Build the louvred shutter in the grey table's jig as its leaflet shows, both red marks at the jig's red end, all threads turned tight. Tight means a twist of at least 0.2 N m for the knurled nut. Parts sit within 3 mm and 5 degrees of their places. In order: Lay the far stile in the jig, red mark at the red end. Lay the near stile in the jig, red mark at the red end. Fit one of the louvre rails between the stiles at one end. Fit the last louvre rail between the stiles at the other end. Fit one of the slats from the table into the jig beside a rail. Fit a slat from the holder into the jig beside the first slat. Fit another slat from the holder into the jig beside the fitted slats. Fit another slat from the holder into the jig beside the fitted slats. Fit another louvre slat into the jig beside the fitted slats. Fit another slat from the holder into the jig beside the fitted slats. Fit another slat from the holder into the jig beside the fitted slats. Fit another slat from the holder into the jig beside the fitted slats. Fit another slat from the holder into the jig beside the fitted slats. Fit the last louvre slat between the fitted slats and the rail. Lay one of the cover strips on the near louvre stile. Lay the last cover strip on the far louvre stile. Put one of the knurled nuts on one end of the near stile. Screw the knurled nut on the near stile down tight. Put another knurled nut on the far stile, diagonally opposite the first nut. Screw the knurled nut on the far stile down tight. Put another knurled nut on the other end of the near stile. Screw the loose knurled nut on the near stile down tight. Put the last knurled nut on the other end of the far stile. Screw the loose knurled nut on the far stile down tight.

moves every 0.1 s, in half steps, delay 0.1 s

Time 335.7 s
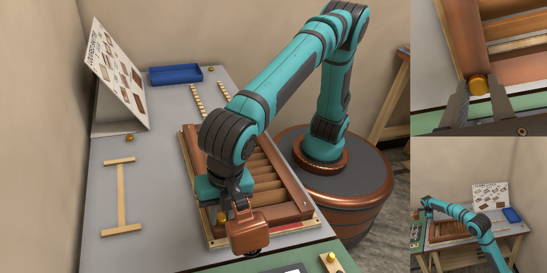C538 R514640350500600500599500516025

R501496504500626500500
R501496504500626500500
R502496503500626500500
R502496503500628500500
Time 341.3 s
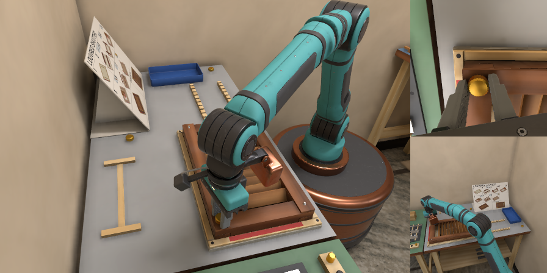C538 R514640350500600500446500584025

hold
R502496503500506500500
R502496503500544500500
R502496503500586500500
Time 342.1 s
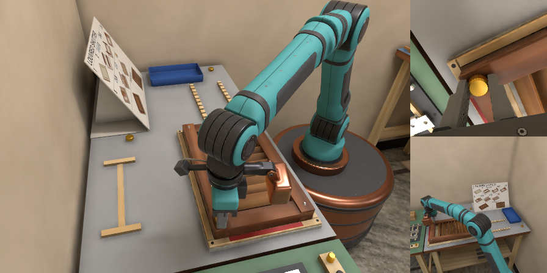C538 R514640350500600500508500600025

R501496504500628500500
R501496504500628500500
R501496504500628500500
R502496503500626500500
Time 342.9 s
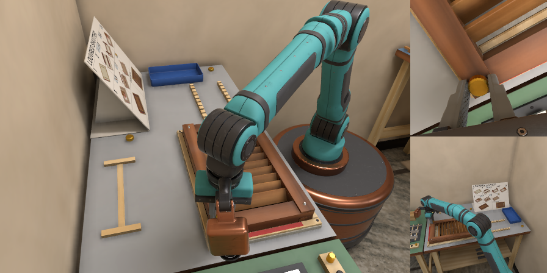C538 R514640350500600500599500485025

R501496504500626500500
R501496504500626500500
R501496504500628500500
R502496503500628500500
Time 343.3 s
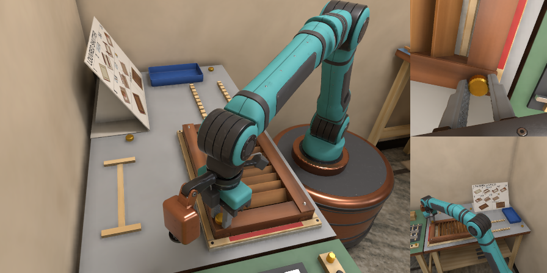C538 R514640350500600500557500418025

R502496503500628500500
R502496503500626500500
R501496504500628500500
R501496504500628500500
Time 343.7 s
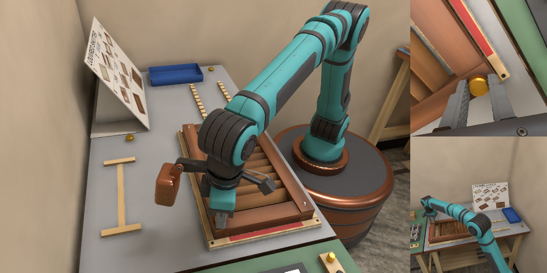C538 R514640350500600500479500402025

R501496504500628500500
R501496504500626500500
R501496504500626500500
R502496503500596500500
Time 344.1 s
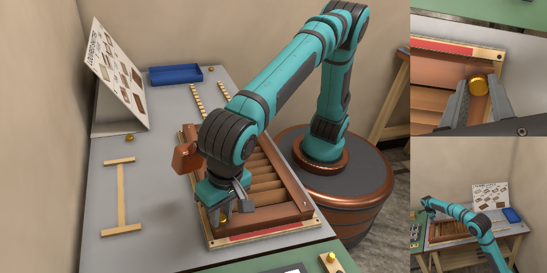C538 R514641350500600499415499448025

R501496502502552499500
hold
hold
hold
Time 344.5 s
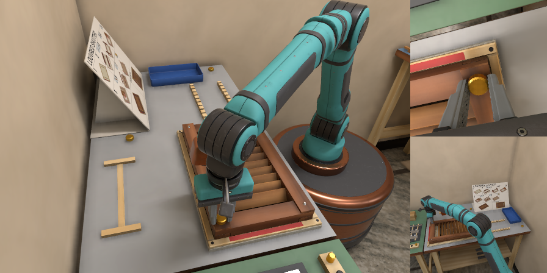C538 R514640350500600500403500477025

R501496502498540501500
R501496502498576501500
R501496502500598500500
R501496502500596500500
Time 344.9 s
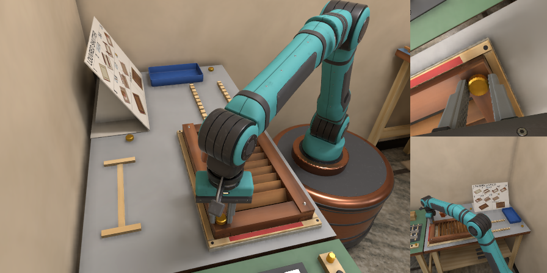C538 R514640350500600500400500507026

R502496503500566500500
hold
hold
hold
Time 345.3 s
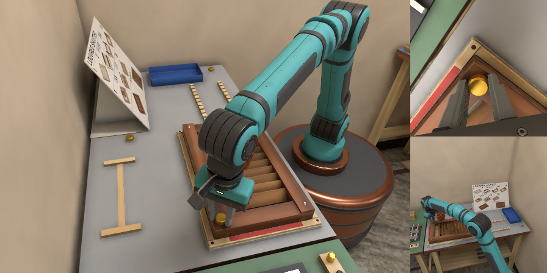C538 R514640350500600500409500541025

R501496502500502500510
R501496502500502500509
hold
hold
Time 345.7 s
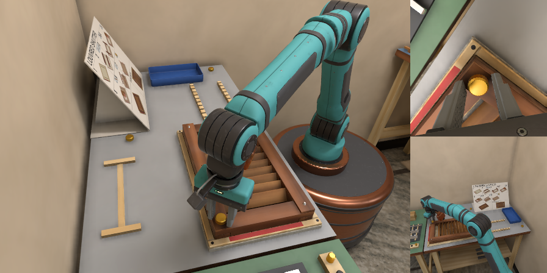C538 R514640350500600500409500542034

R502494503
R501480504
R501464509
R501454523500494500500
R502454542498488501500
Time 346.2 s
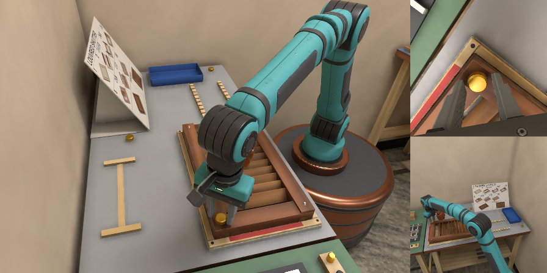C538 R514638351500600500409500542034

R500468568498476501500
R498484586498464501500
R498498600498458501500
R499502607497456499504
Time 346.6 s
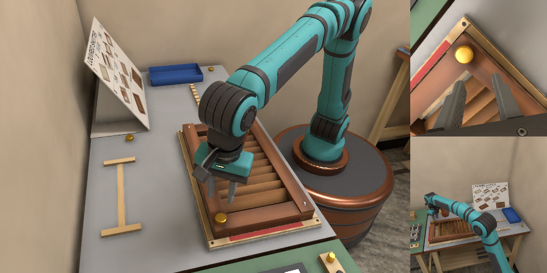C538 R513632361500600499404500529034

R500502611498456501500
R498502612498456501500
R498502612500456500500
R499502614500456500500
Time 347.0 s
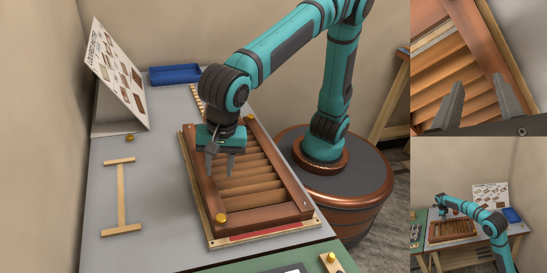C538 R513633381500600497400500500038

R501502613500456500500
R499502614498458501500
R498502612498458501500
R498502612499456498500
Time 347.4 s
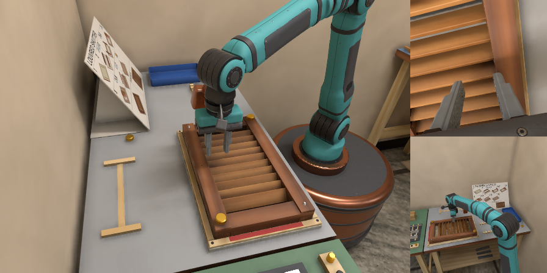C538 R513634402501600496404500471038

R500502611499456498500
R499502614500456500500
R499502614500456500500
R499502614500456500500
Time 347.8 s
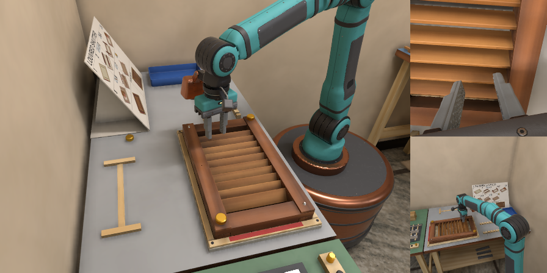C538 R512635423503600495416500445038

R499504614499456498500
R501502613499458498500
R501502613500458500500
R500502611500456500500
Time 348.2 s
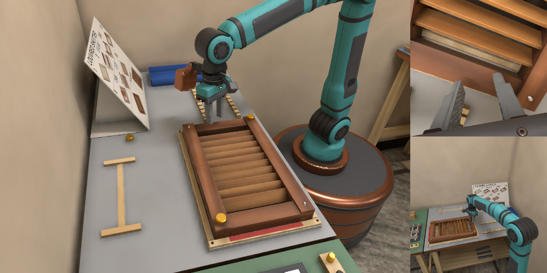C538 R512636444505600495435500424038

R498504612500456500500
R499504614501456497500
R499504614501456497500
R498502612502456499500
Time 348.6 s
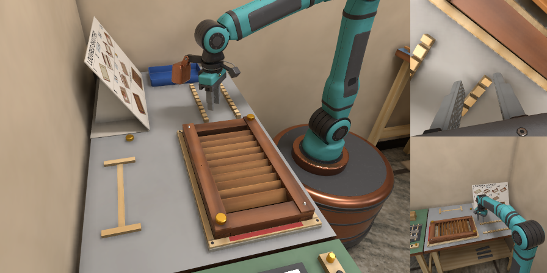C538 R512637465507600496460500408038

R499502614500456500500
R499502614500456500500
R499504614502456499500
R498504612502456499500
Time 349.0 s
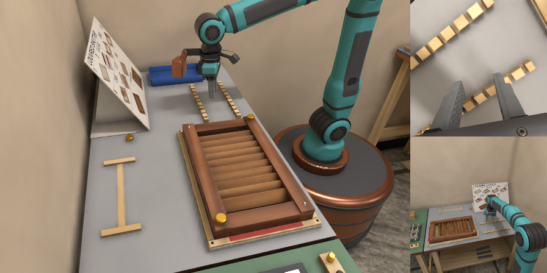C538 R511638486509600498488499401038

R498504612502456499500
R498502612502456499500
R498502612503456498500
R498502612503456498500
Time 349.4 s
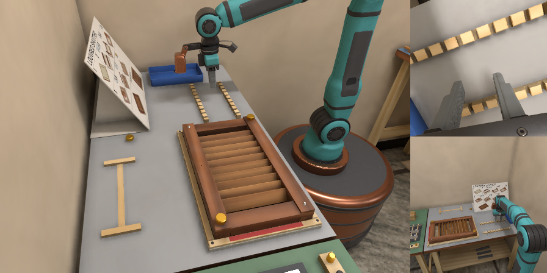C538 R511639507510600501517499401038

R499504614503456498500
R499504614502456499500
R498504612502456499500
R498502612503456498500
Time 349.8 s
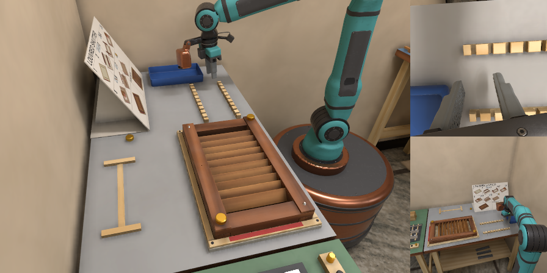C538 R511640528511599504544499410038

R498502612503456498500
R497504610504456499500
R497504606503460501500
R496502594503464501500
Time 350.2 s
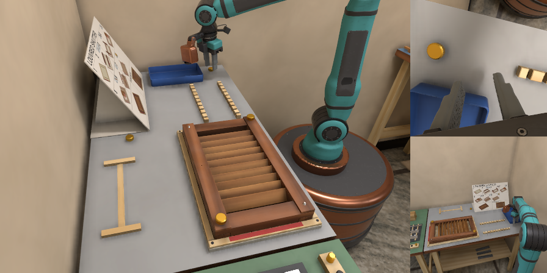C538 R510641550510599508568499427038

R498504572502472499500
R500506546503482498500
R500504522503492501500
hold
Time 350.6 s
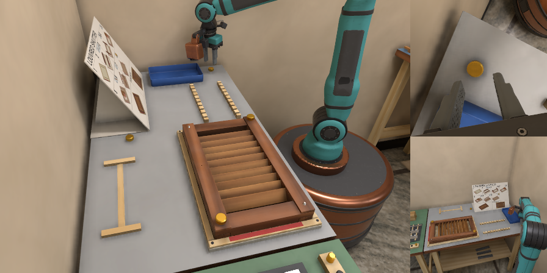C538 R510643564509599510581499441038

hold
R502498499
hold
hold
hold
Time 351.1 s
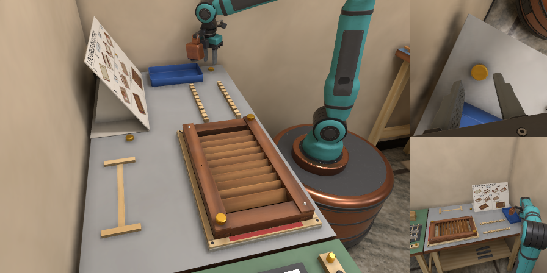C538 R510643565508599511581500442038

R502498496
hold
R502498496
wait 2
R503504498
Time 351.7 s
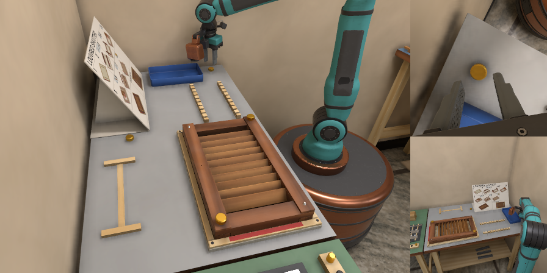C538 R510643565508599511581500442038

R504514499
R504524502
R505528504
R505528504
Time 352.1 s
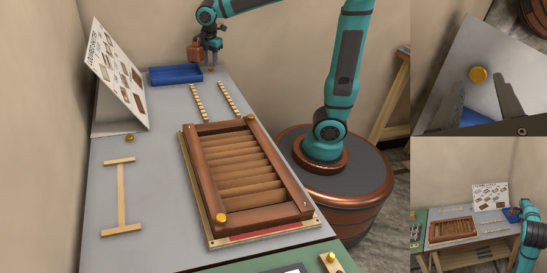C538 R510647565508599511581500442038

R506526501
R503524501
R503520501
R503512501
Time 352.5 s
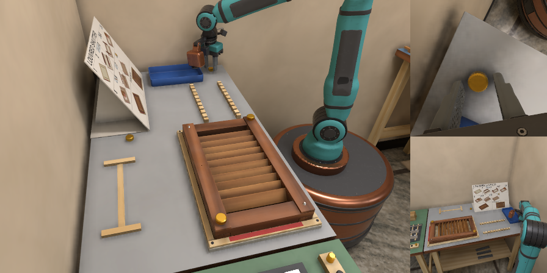C538 R510652566508599511581500442038

hold
hold
R502496499500498500462
hold
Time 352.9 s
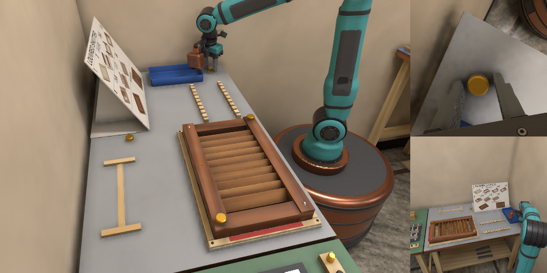C538 R511653566508599511581500442038

hold
hold
R502496499
R502480499
R503460493
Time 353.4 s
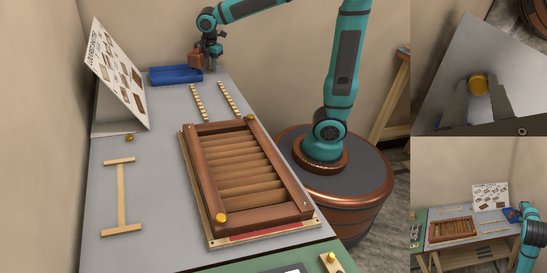C538 R510653566508599511582500442025

R504436478
R510424457
R517432426500502500500
R527450400500504500500
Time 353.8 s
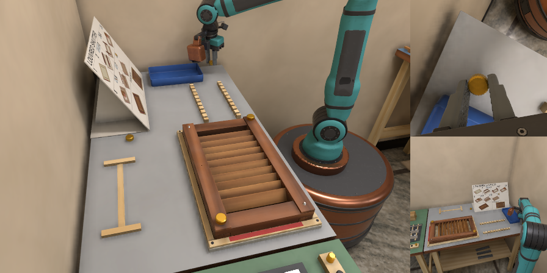C538 R511642561508599511582500442025

R532470382
R536480377499504498500
R536486374
R536486374
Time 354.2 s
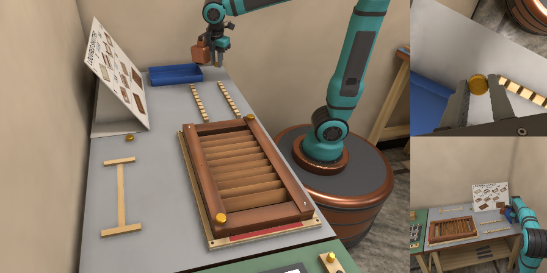C538 R517636539508599512580500440025

R535486373498502501500
R536486374498504501500
R536488374
R536488374
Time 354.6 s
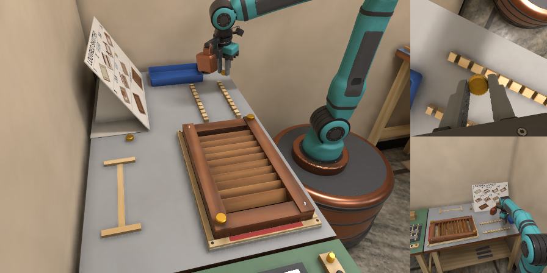C538 R523634516508599512579501439025

R536488374497502499500
R536488374497504499500
R534490376
R534492376
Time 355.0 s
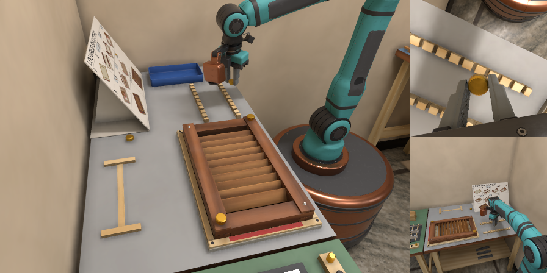C538 R529632493508599512578501438025

R535494373497502499500
R535494373497504499500
R536494374
R534496376499504498500
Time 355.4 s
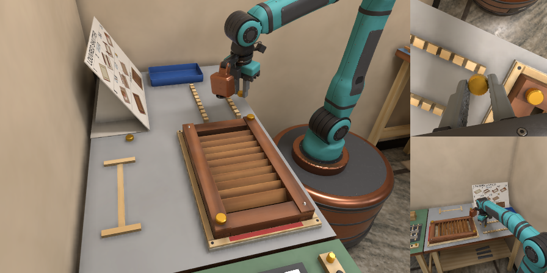C538 R536631469508599511577501437025

R536496374
R533498374
R536500374497502499500
R534500376497504499500
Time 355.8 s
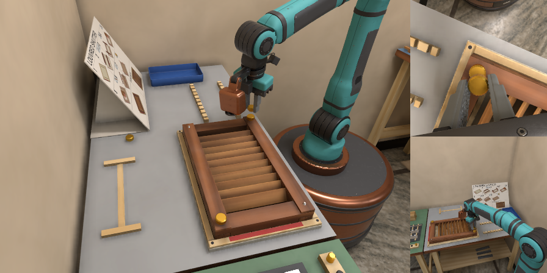C538 R542631446509599512577501436025

R536502374
R536502374497504499500
R536504374
R534504376
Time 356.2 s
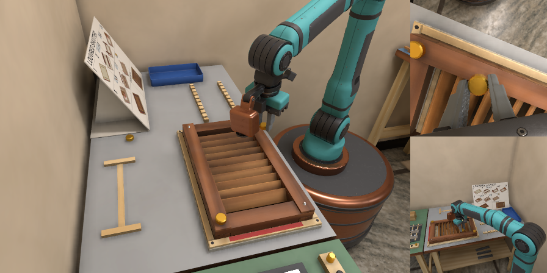C538 R548631422509599511575500434025

R534506376499504498500
R534504376
R534504376
R534504376498502501500
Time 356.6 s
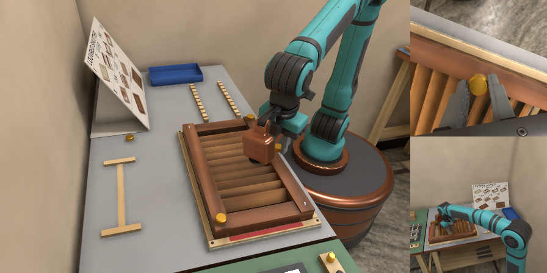C538 R555632399509599511574500433025

R534506376498504501500
R534506378
R531506385499502498500
R529506396499502498500
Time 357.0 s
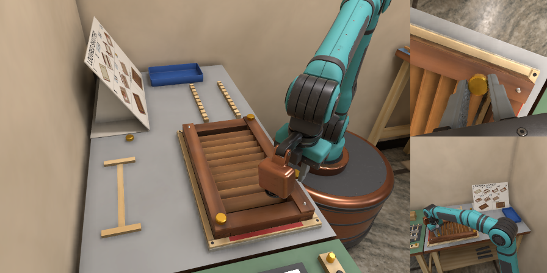C538 R561633375509599511573501432025

R520514426
R513520458
R506516484
hold
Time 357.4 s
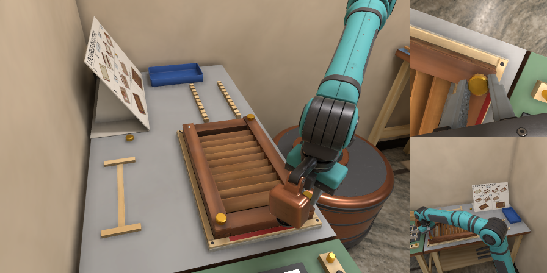C538 R564637363510599510573500431025

hold
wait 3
R501496504
R500496507
hold
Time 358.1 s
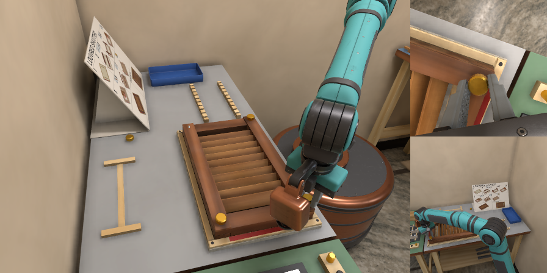C538 R564637362510599510572500431025

hold
hold
R500500500
R499504498
R500506500
